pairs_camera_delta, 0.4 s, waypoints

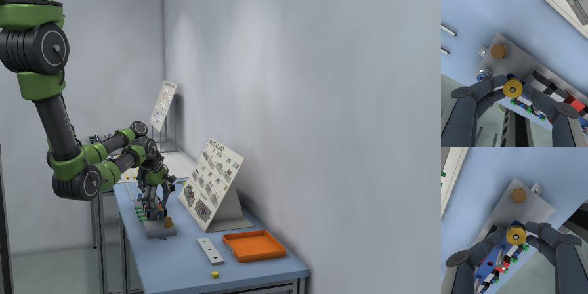R -223 214 1707, 1 98 21, -54 18 -82, 33, tips 0 -26 146, 12 24 147, -12 25 147. L -288 171 1909, 0 98 20, 72 14 -68, 21, tips 0 19 145, 12 -19 146, -12 -19 146. Base. Camera 1453, 0 -98 -21

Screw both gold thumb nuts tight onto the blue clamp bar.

R: position x=+0 y=+0 z=-1 rotation rx=+0.2 ry=+0.4 rz=+0.6 grip=-5 thumb thumb_x=+0 thumb_y=+5 thumb_z=+0 index index_x=+0 index_y=-4 index_z=+0 middle middle_x=+0 middle_y=-4 middle_z=+0 | L: position x=+0 y=-1 z=+0 rotation rx=-0.1 ry=+0.8 rz=+0.3 grip=-15 thumb thumb_x=+0 thumb_y=-7 thumb_z=-2 index index_x=+0 index_y=+7 index_z=-2 middle middle_x=+0 middle_y=+5 middle_z=-1 | base forward=+0 left=+0 turn_left=+0.0
